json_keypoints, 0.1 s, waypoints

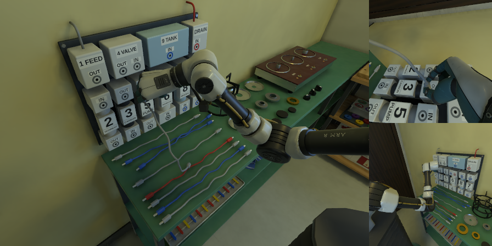R 623 -369 1107, 62 -39 -69, 65 74 17, 3, tips 16 34 124, 20 58 125, 7 45 63, -10 43 56, -22 42 51. Base. Camera 388 119 1481, 15 -73 -67, -98 -21 1
{"arm": {"points": [549.1, -322.7, 1189.2, 615.5, -377.5, 1104.8, 630.3, -360.8, 1108.7], "thumb": [15.6, 34.0, 123.7], "index": [19.8, 58.4, 125.4], "middle": [6.7, 45.0, 62.9], "ring": [-10.1, 42.9, 55.8], "little": [-21.9, 41.6, 51.0]}, "base": [0.0, 0.0, 0.000]}

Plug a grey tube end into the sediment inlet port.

{"arm": {"points": [598.8, -268.9, 1169.0, 671.7, -314.8, 1084.9, 684.2, -299.9, 1089.9], "thumb": [18.8, 56.5, 114.8], "index": [19.8, 35.5, 115.2], "middle": [6.7, 45.0, 63.0], "ring": [-9.7, 41.7, 56.8], "little": [-21.3, 40.7, 52.6]}}
